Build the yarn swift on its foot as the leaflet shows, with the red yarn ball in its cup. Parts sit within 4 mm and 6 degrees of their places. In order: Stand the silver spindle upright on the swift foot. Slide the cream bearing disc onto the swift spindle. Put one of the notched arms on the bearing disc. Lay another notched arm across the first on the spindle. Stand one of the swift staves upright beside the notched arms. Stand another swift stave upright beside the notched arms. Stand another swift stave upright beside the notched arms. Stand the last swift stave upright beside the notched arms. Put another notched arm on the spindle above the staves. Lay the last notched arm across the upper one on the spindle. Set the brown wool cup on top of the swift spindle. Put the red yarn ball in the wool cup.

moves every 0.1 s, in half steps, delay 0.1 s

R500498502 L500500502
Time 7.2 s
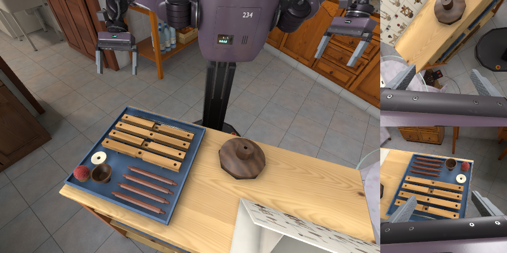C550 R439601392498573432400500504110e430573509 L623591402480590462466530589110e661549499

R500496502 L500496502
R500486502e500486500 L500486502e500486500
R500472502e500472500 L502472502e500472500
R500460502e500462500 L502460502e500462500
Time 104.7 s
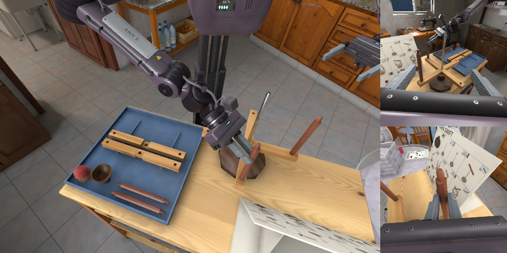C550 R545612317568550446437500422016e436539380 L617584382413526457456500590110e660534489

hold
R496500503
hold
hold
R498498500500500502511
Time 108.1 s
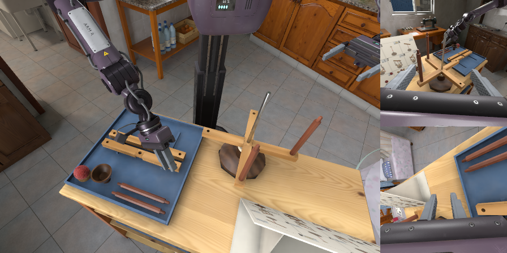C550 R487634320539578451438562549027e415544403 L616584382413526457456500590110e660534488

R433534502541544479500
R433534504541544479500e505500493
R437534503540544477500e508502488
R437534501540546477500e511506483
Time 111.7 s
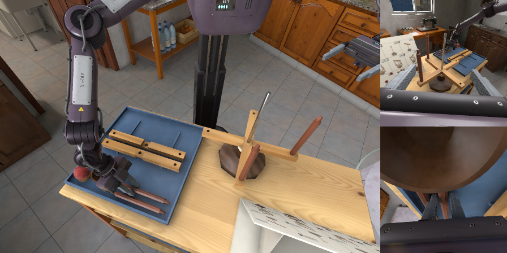C550 R455670317548586484533500594024e430561390 L616584382413526457456500590110e660533488

R500498502
hold
hold
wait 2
R500490502
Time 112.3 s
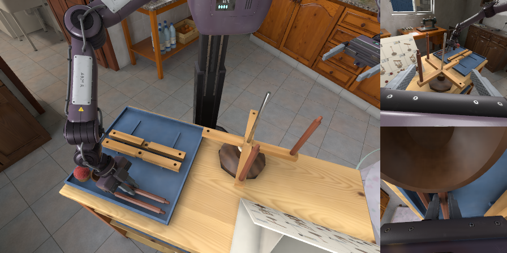C550 R455670317548586484533500594016e430561390 L616584382413526457456500590110e660533488

R500482502
R500468502498498500500
R507454503496496501500
R515438503491490504500
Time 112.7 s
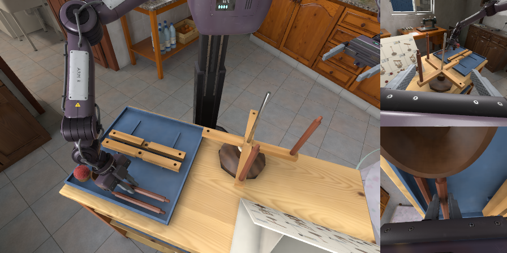C550 R456665317547587483532501595016e428559391 L616584382413526457456500590110e660533488

R527428503483482506500e471452518
R542424506475472507500e471456526
R557424509468464511500e472466530
R566424511462458512500e474472534
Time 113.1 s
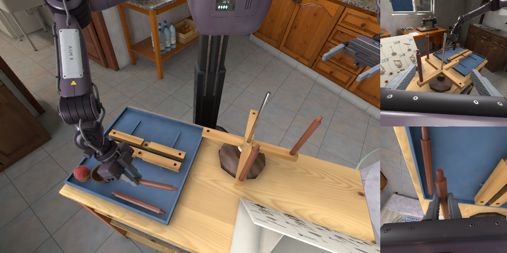C550 R463649318546586478515517597016e421549396 L616584382413526457456500590110e660533488

R571426516460456512500e478478531
R575430519458456513500e482480530
R579434525458456513500e486484521
R578436531458456513500
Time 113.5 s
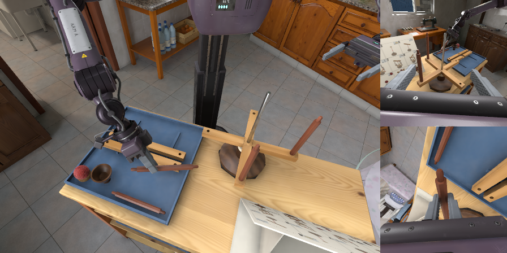C550 R482632322547581465476550583016e414543405 L616584382413526457456500590110e660533488

R579440535458456513500
R581444538460456512500
R582448542460454512500
R581452547458454513500
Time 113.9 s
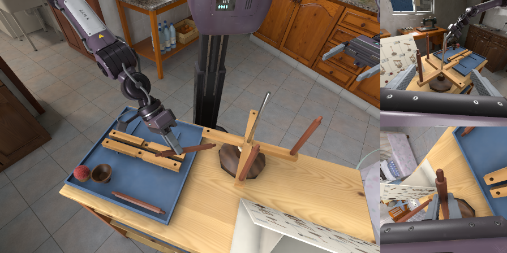C550 R497621329551575458449566555016e412542409 L616584382413526457456500590110e660533488

R582454551457456511500
R583460556457456511500
R582464559458456513500
R580466561458456513500e510496480
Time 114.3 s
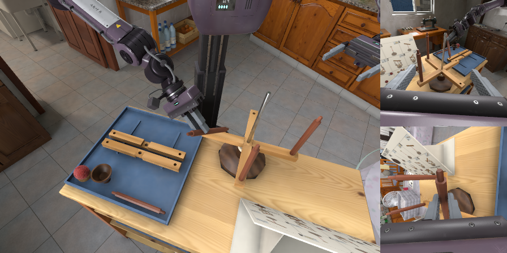C550 R516611341560565454430571510016e412542410 L616584382413526457456500590110e660534488

R581470565458454513500
R581474567458454513500
R580478569460456512500
R578480572460456512500
